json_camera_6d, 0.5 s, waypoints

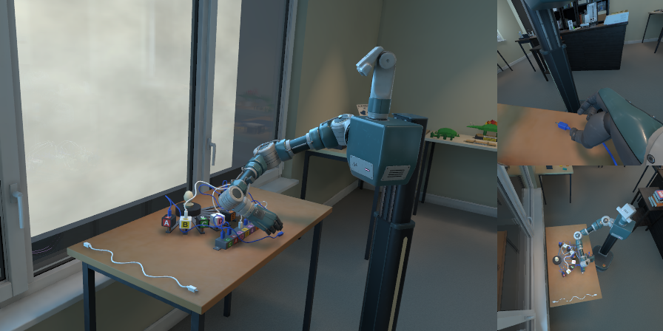R 99 235 1662, 36 55 75, 82 21 -54, 17, tips 15 25 124, 15 70 125, 6 43 74, -10 40 66, -21 39 60. Base. Camera 714, 7 -96 -26
{"arm": {"position": [0.099, 0.235, 1.662], "rotation": [0.454, -0.809, 0.372, 0.815, 0.209, -0.541], "gripper": 0.017, "thumb": [0.015, 0.025, 0.124], "index": [0.015, 0.070, 0.125], "middle": [0.006, 0.043, 0.074], "ring": [-0.010, 0.040, 0.066], "little": [-0.021, 0.039, 0.060]}, "base": [0.000, 0.000, 0.000]}

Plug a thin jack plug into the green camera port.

{"arm": {"position": [0.119, 0.259, 1.705], "rotation": [0.487, -0.797, 0.357, 0.758, 0.182, -0.627], "gripper": 0.017, "thumb": [0.015, 0.025, 0.124], "index": [0.015, 0.069, 0.125], "middle": [0.006, 0.044, 0.074], "ring": [-0.010, 0.040, 0.066], "little": [-0.021, 0.039, 0.060]}, "base": [0.000, 0.000, 0.000]}
